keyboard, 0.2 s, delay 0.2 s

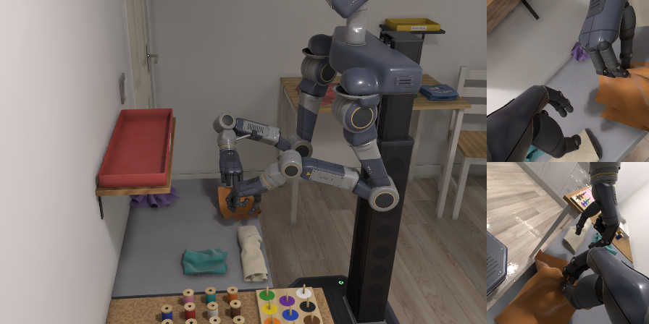R -23 874 1547, 0 100 -3, 23 -3 -97, 0, tips 18 46 121, 24 60 125, 6 57 124, -10 43 56, -22 42 51. L 1 864 1398, -17 98 3, 97 18 -17, 40, tips 15 -20 124, 24 -74 125, 6 -74 125, -10 -40 66, -22 -39 60. Base. Camera 942, 0 44 90, 100 0 0

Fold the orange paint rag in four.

R> a4 r11 w2 k1 e3
